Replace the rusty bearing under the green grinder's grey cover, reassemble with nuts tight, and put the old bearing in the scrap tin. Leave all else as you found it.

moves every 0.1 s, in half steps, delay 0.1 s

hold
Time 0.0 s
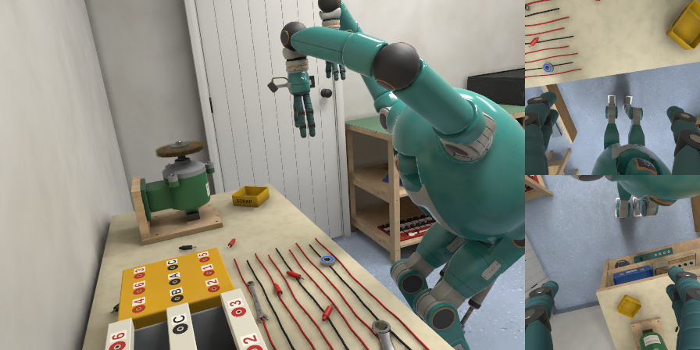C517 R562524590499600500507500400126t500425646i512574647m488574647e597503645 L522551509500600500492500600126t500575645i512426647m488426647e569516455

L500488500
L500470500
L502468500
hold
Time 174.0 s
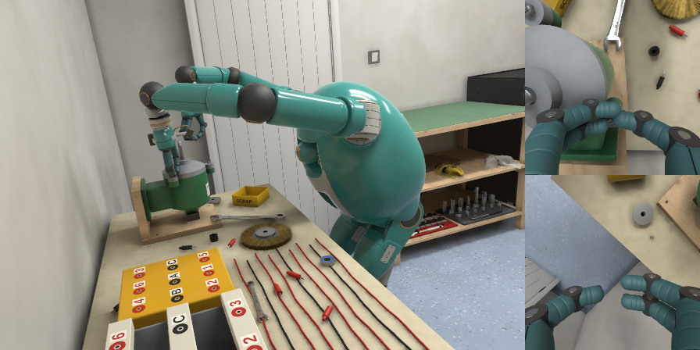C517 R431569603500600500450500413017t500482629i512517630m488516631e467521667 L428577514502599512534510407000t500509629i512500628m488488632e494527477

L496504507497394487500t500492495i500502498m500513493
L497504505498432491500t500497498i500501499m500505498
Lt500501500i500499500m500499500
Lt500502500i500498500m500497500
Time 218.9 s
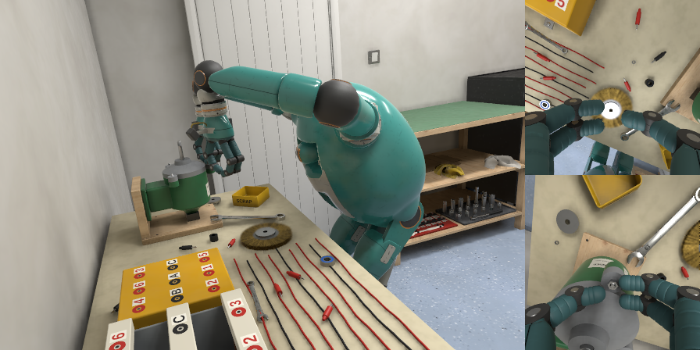C517 R449575539488599497556504417013t500484629i512515630m488514630e455520615 L469569474500600500434500575017t500518630i512483631m488484631e534529441

R501502506486616497500e507484506
R501500506486614497500
R501500504486614497500e509480506
R503502505486616497500
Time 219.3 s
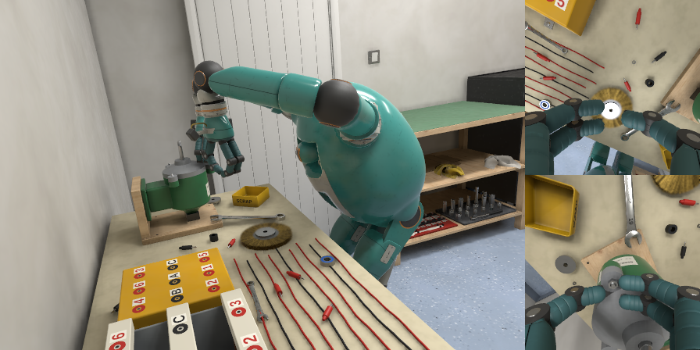C517 R449575540488599497474493404013t500484629i512515630m488514630e457517616 L469569474500600500434500575017t500518630i512483631m488484631e534529441

R504502503486616497500m500501501e510480502
R505502503487616495500
R506502501486614497500e512478500
R506504501486614497500
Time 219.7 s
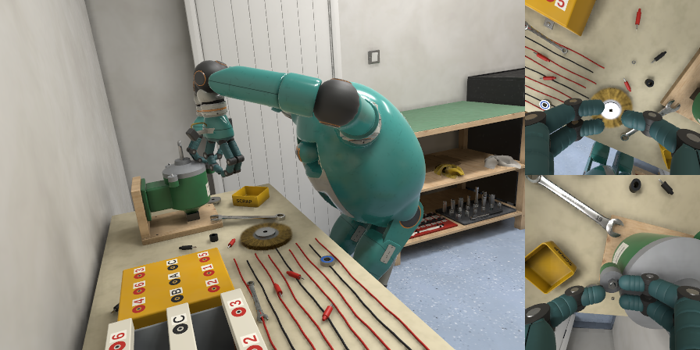C517 R450576541488599497406488469014t500484630i512515630m488515631e459511616 L469569474500600500434500575017t500518630i512483631m488484631e534529441

R506504499486614497500e513480499
R504504499486608497500t500504500i500496501m500496500
R502502498492568498500t500505500m500495500
Ri500495500
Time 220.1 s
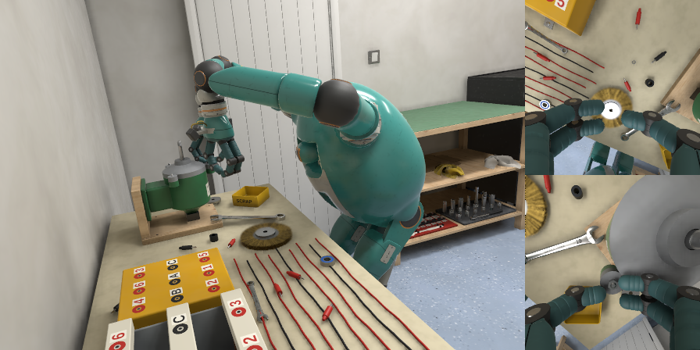C517 R451576541488599497412491546010t500486629i512513631m488513631e461508616 L469569474500600500434500575017t500518630i512483631m488484631e534529441

R500502500500504500500t500504501i500494500m500495500
Ri500499500m500495500
R500502500t500498500i500500499m500495499
Rt500501499i500496498m500499499
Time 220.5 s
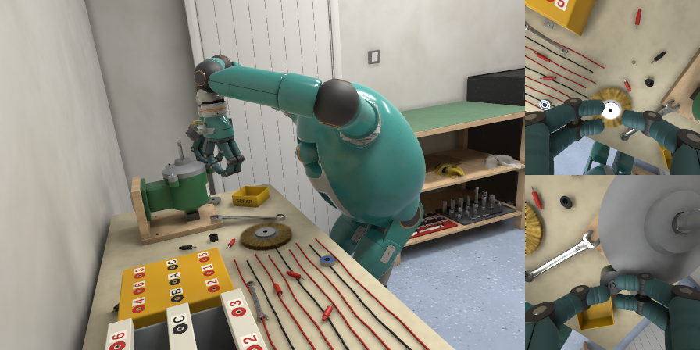C517 R451576540488599497414491551003t500489630i512511632m488508631e462508616 L469569474500600500434500575017t500518630i512483631m488484631e534529441

Rt500505496i500492496m500496497
R500502500500492500500t500504497i500494497m500499498
R498502502506452501500t500505498m500498499e495506503
R496502501510408502500t500505497i500493497
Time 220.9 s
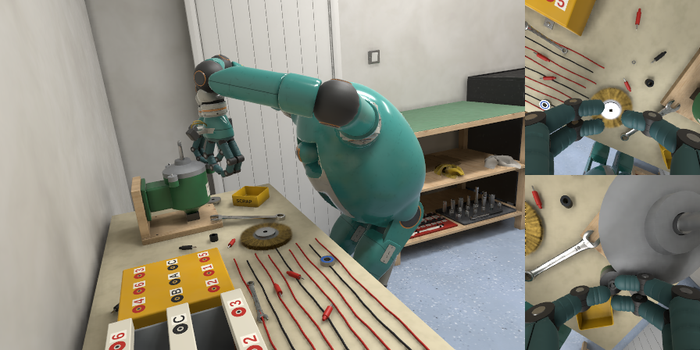C517 R451576541488599496411491545001t500489629i512511631m488505628e461508616 L469569474500600500434500575017t500518630i512483631m488484631e534529441

R494500501514388503500m500499499e487522503
R494502501514384503500t500506496i500492496m500498499
R494502499514384503500t500507496i500491496e488522500
R495502497516382501500m500498499
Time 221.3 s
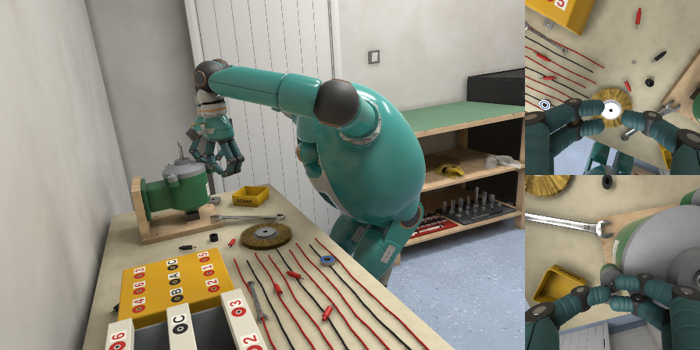C517 R450576541488599496407487466000t500490629i512511631m488503628e458513617 L469569474500600500434500575017t500518630i512483631m488484631e534529441

R495502495516382503500i500490495m500498499e491518494
R497502495514384503500t500508495i500489495m500498499
R497502495514384503500m500498499
R499502494516384503500e494516491
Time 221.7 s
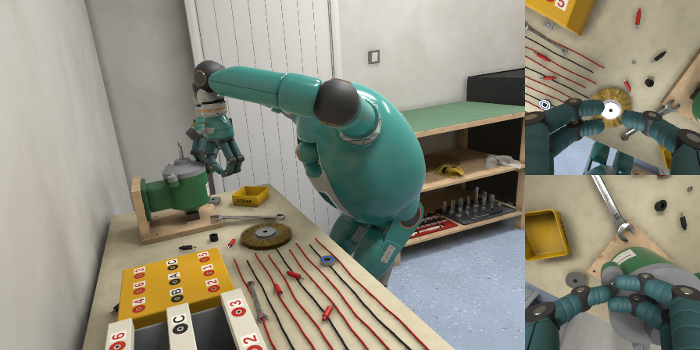C517 R449576540488599496466492406000t500490629i512511631m488502627e456518616 L469569474500600500434500575017t500518630i512483631m488484631e534529441

R501504494516384503500t500510494i500488494m500498499
R501504494514384503500
R503504495514384503500t500511493i500487494m500497499e493518494
R503504495514384503500
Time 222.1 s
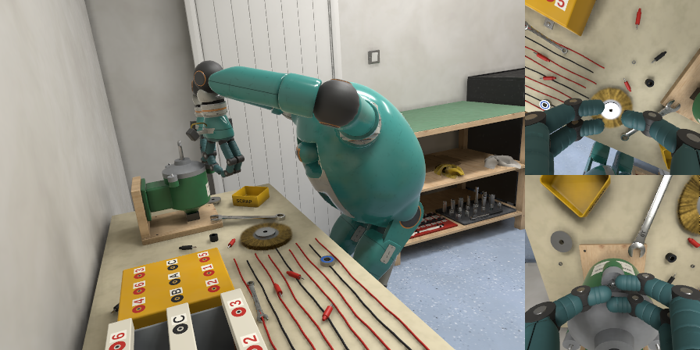C517 R448576539488599496540501408000t500490630i512511631m488501627e455520615 L469569474500600500434500575017t500518630i512483631m488484631e534529441

R505504495516382503500t500512491i500486493m500497498e497510495 L500500500
R507504497514382503500
R506504499514384503500
R506504499513384505500e495516497
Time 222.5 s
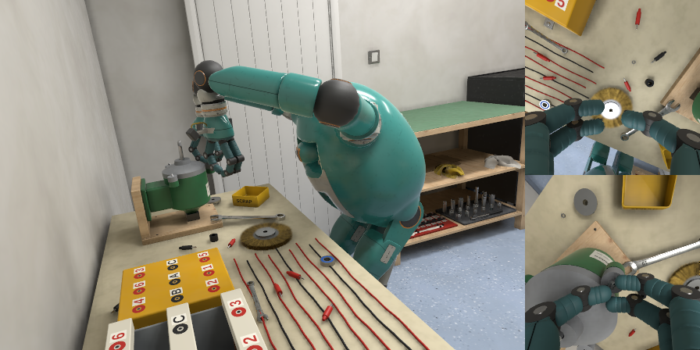C517 R449576538488599496595510472000t500490630i512511631m488500627e454523614 L469569474500600500434500575017t500518630i512483631m488484631e534529441

R506504501513384505500
R506504501514384503500e496512499
R505504503514384503500
R505504503513384505500e496512501
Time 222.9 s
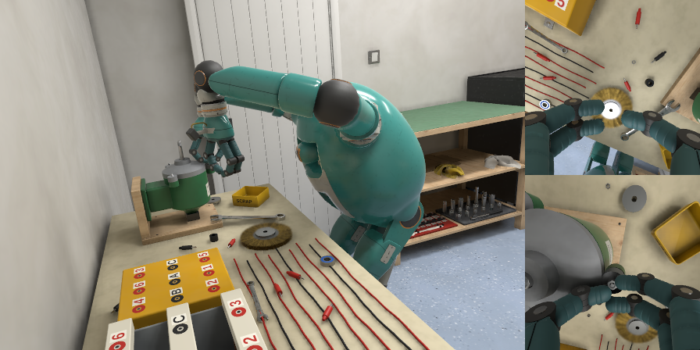C517 R451576538488599496583512555000t500490630i512511631m488500627e453526614 L469569474500600500434500575017t500518630i512483631m488484631e534529441

R503504505513384505500
R503504505514390503500t500510493i500489495e497508505
R502504502508432502500t500503498i500496498m500499499
R500502500504474501500t500499500i500501500m500501500
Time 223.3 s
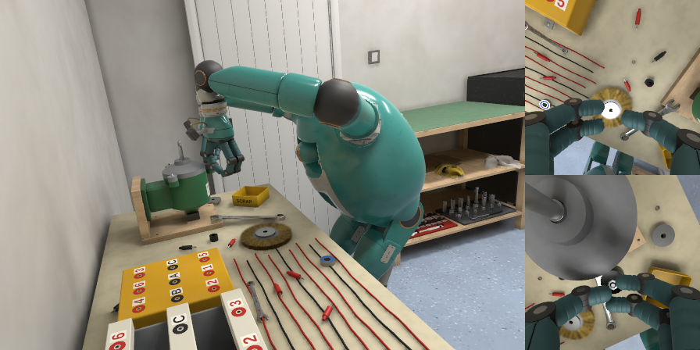C517 R451576539488599496508504600000t500490629i512511632m488500627e452528614 L469569474500600500434500575017t500518630i512483631m488484631e534529441

R500502500t500497500i500502500m500502500
R500502500500500500500t500496500i500503500m500504500
Rt500495500i500505500m500505500
Rt500496500i500505499m500510502
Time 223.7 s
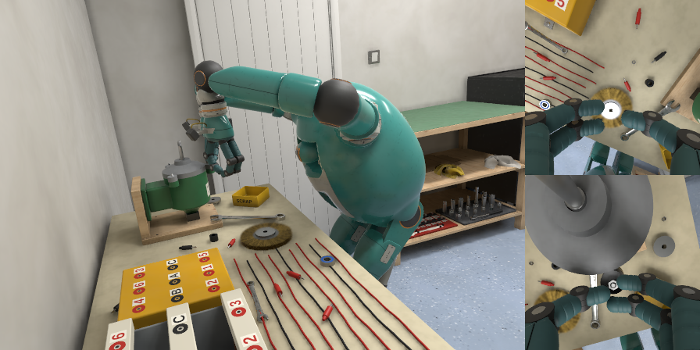C517 R452576539488599497503504600003t500487629i512513631m488502627e452528614 L469569474500600500434500575017t500518630i512483631m488484631e534529441

Ri500503499m500510503
Ri500499499m500508503
Ri500498500m500505502
hold
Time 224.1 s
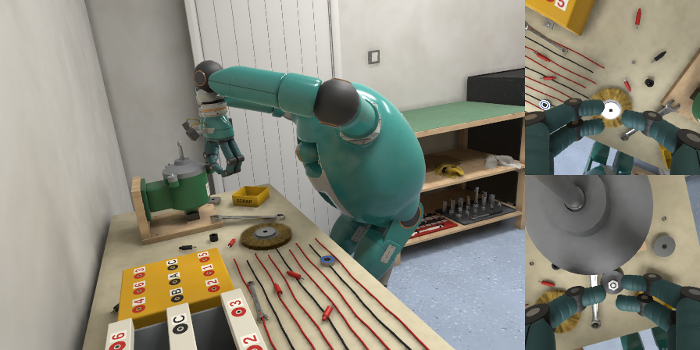C517 R451576539488599496503504600013t500484629i512516630m488512629e452528614 L469569474500600500434500575017t500518630i512483631m488484631e534529441

hold
R498498498494548499500
R497496495488596498500
R497496495487612495500e505486495
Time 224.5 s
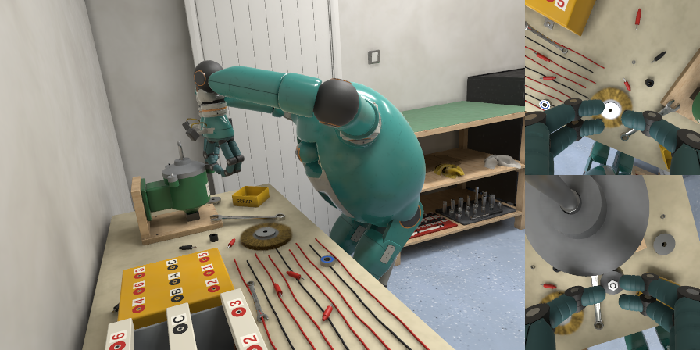C517 R451576539488599496517506598013t500484629i512515631m488514630e452528614 L469569474500600500434500575017t500518630i512483631m488484631e534529441

R497498495487614495500
R496498497486616497500
R495498497486616497500e506482499
R494500499488614498500
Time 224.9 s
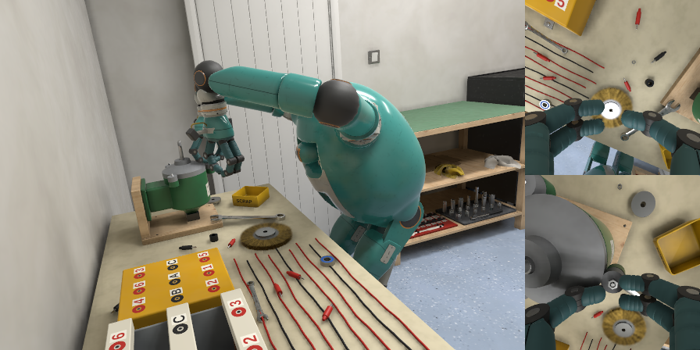C517 R451575538488599496590512542013t500484629i512515631m488514630e454525614 L469569474500600500434500575017t500518630i512483631m488484631e534529441

R494498501489614496500
R495500503487616495500e504490503
R493500503486616497500
R495500505486614497500e507480506
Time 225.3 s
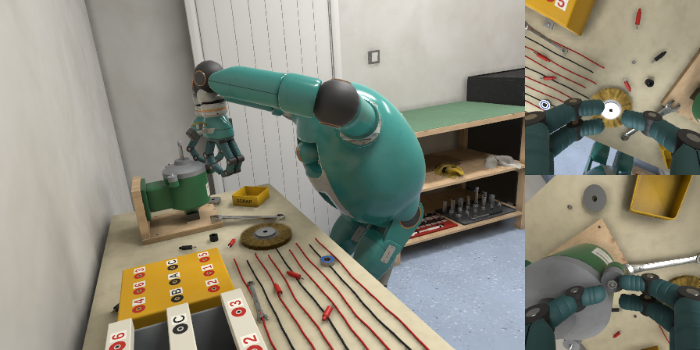C517 R449575538489599497590509458013t500484629i512515631m488514630e455522614 L469569474500600500434500575017t500518630i512483631m488484631e534529441

R497500505486614497500
R499500506488614498500
R499500506488614498500e505488505
R499500506486616497500e509478504
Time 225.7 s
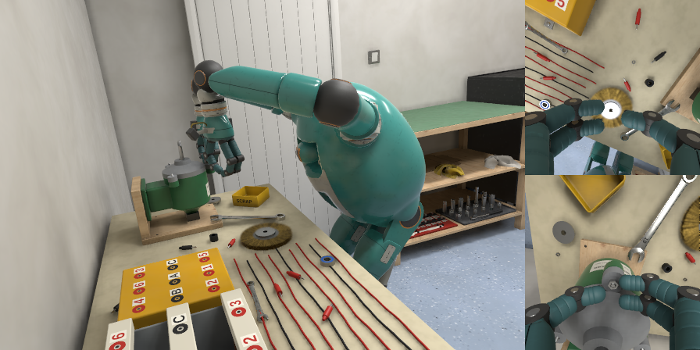C517 R449575539488599497528500404013t500484629i512515631m488514630e456519615 L469569474500600500434500575017t500518630i512483631m488484631e534529441

R501500506486616497500
R503500505486614497500
R503500505486614497500e507484504
R505500503487616495500
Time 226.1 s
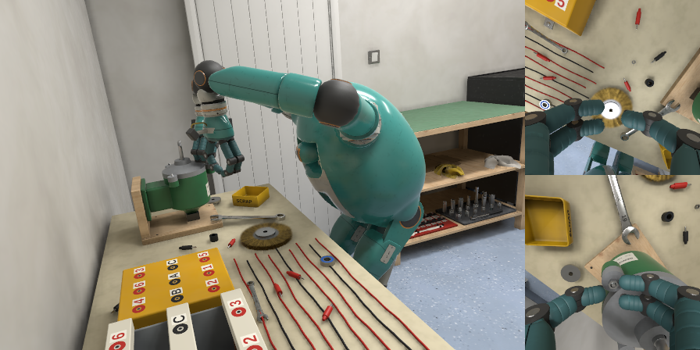C517 R449575540488599497454492411013t500484629i512515631m488514630e457516616 L469569474500600500434500575017t500518630i512483631m488484631e534529441

R505502503487616495500e513476499
R506504501488614498500
R506502501488614498500
R506504499486614497500e513480497
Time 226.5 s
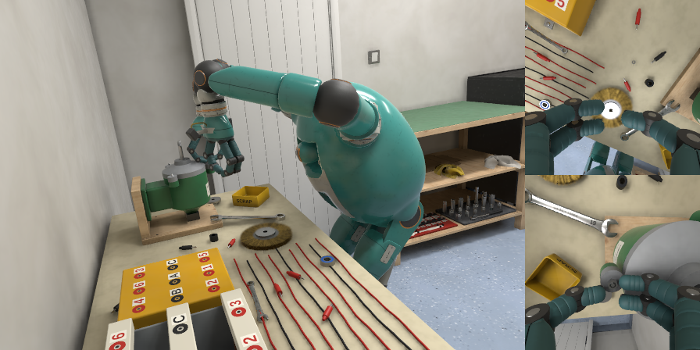C517 R450576541489599497401489488013t500484629i512515631m488514630e460510616 L469569474500600500434500575017t500518630i512483631m488484631e534529441

R504504499488608498500t500505500i500496500m500497500
R502502498492568498500i500495500m500496500
Rt500505500i500495500
R500500502500504500500t500504500i500495500m500496500
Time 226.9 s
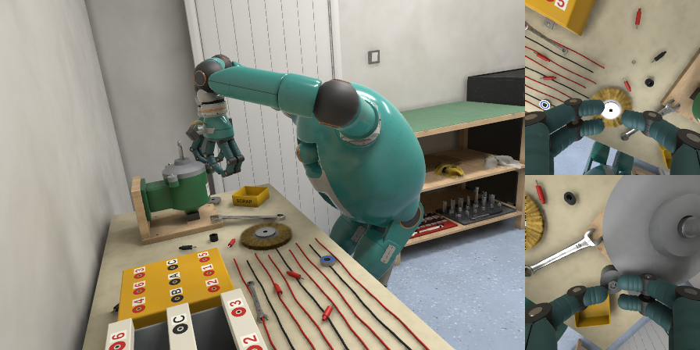C517 R451576540489599497412492548008t500487629i512513631m488512630e462508616 L469569474500600500434500575017t500518630i512483631m488484631e534529441

Ri500501500m500496501
Rt500498500m500496500
R500502500i500501499m500495500
Rt500502498i500496498m500499499
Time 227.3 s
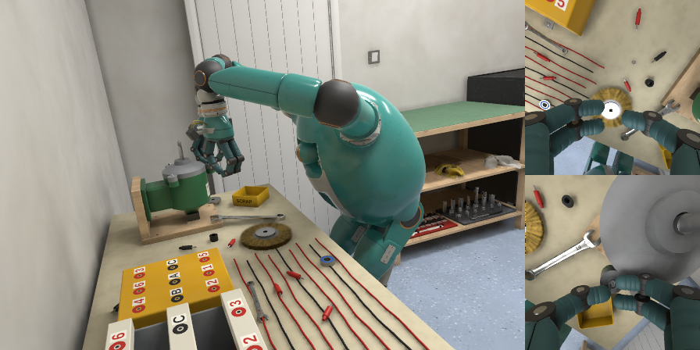C517 R451576540489599497413492549003t500489630i512512631m488508631e462507616 L469569474500600500434500575017t500518630i512483631m488484631e534529441

R500500500500492500500t500504498i500495498m500499499
R498500500506452501500
R496500501510410502500e489516502
R494500501512390502500t500504498i500495498
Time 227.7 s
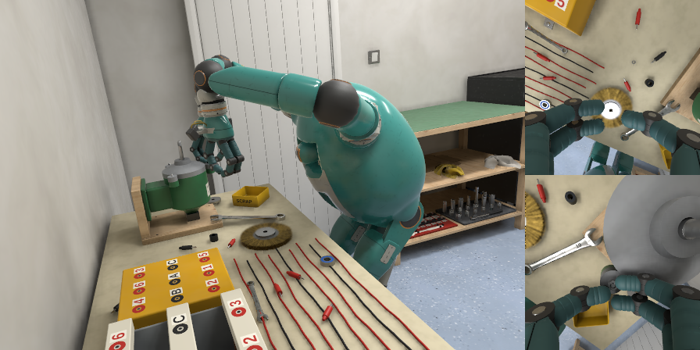C517 R451576541489599497407491536002t500489629i512511631m488506630e461509616 L469569474500600500434500575017t500518630i512483631m488484631e534529441

R494502501514384503500m500499499e487520501
R494502499514384503500t500505498i500494498
R495502497514384501500t500505497i500493497m500498499
R495502497512386500500e490520498
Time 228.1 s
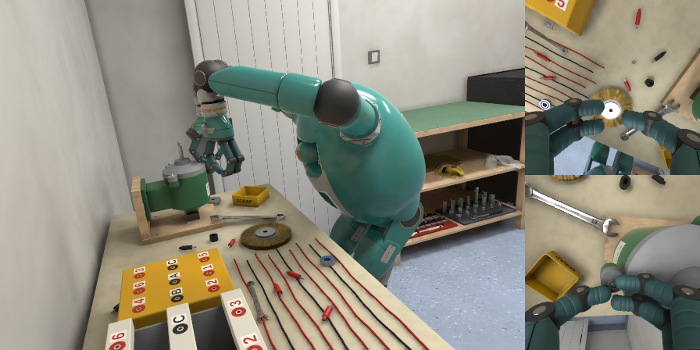C517 R449576541488599497418489444001t500490629i512511631m488505629e458514616 L469569474500600500434500575017t500518630i512483631m488484631e534529441

R497502495512386502500t500506496i500492496m500498499
R497502493514386503500t500507496i500491496
R499502494514384503500m500498499e493516493
R501502494512384502500t500508495
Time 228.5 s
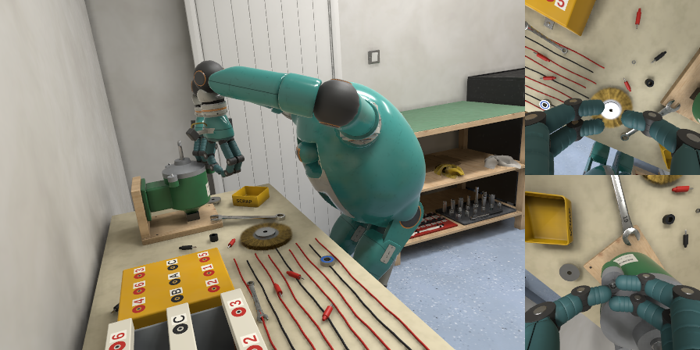C517 R448576540489599497478495403000t500490629i512511631m488503628e456518616 L469569474500600500434500575017t500518630i512483631m488484631e534529441

R501502494512384502500
R503502495514384503500t500509494i500490496m500498499e493518493
R505502495514386503500
R505502495514386503500t500510493i500489495m500498499e497510495
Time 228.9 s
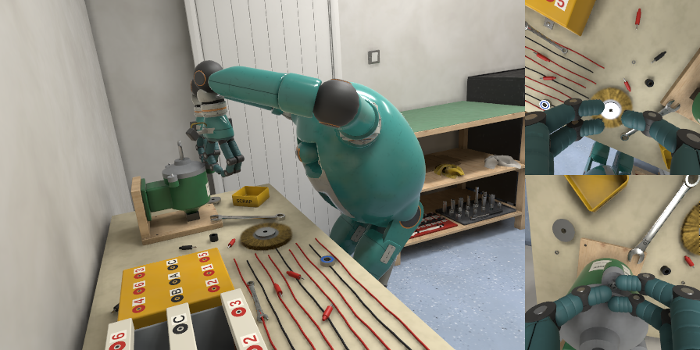C517 R449575538489599497568505427000t500490630i512511631m488502627e455522614 L469569474500600500434500575017t500518630i512483631m488484631e534529441

R507502497512384502500
R507502497512386502500t500512492i500488494m500497498
R506502499514386503500e496512499
R506502501513384505500
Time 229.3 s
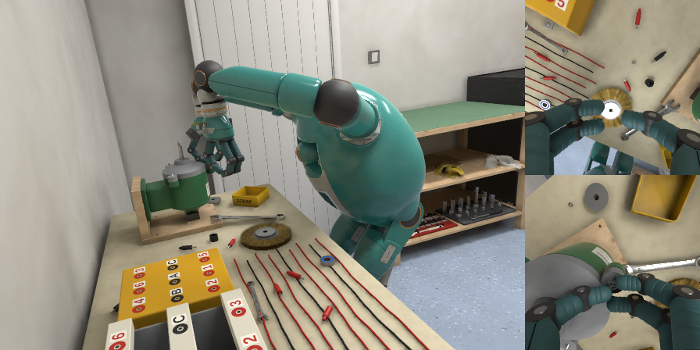C517 R450576538489599497599511504000t500490630i512511631m488501627e454525613 L469569474500600500434500575017t500518630i512483631m488484631e534529441

R506502501511384504500t500513491i500486494m500497498
R505502503512386502500e496512501
R505504503512386502500
R505504505514384503500e497508505
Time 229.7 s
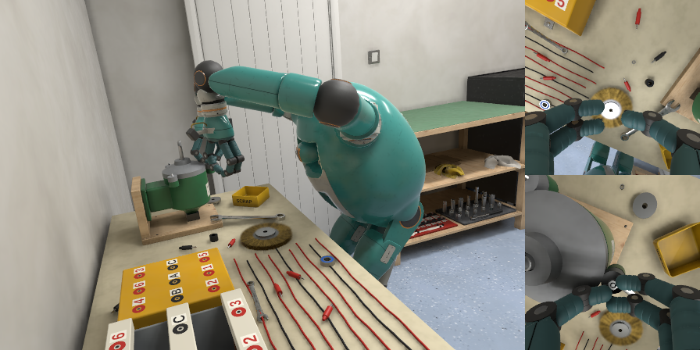C517 R451576538489599497561509579000t500491630i512512631m488500627e453528614 L469569474500600500434500575017t500518630i512483631m488484631e534529441

R503504505512392502500t500510493i500489495
R501504504508432502500t500503498i500496498m500499499
Rt500499500i500501500m500501500
Rt500497500i500502500m500502500
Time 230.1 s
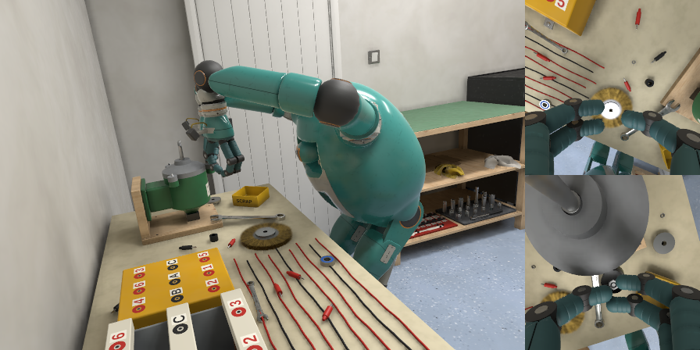C517 R451576539489599497505504600000t500491630i512512632m488500627e452529614 L469569474500600500434500575017t500518630i512483631m488484631e534529441

R500502500t500496500i500504500m500504500
Rt500495500i500505500m500505500
R500500500500500500500t500495500i500505499m500510502
Rt500497500i500501499m500510503
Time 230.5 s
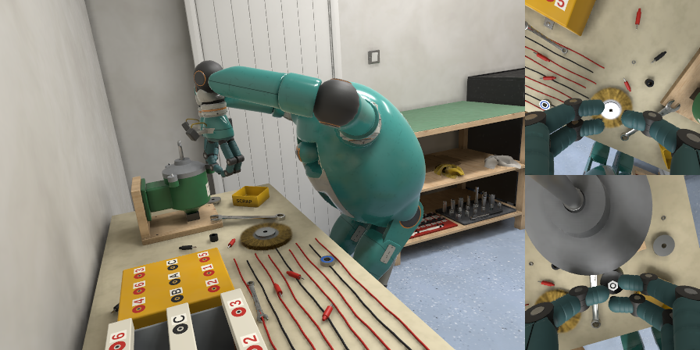C517 R451576539489599497503503600005t500487630i512515631m488504627e452529614 L469569474500600500434500575017t500518630i512483631m488484631e534529441

Ri500498500
Ri500498500
Ri500498500m500502501
hold
